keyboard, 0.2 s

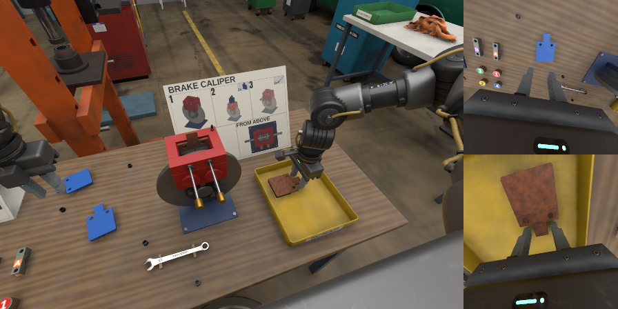R 222 592 405, 0 100 1, -31 -1 95, 40. L -402 404 249, 0 100 0, 95 0 33, 30. Base. Camera 616, 0 75 66, 100 0 0

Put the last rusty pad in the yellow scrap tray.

R> a1 r30 x4
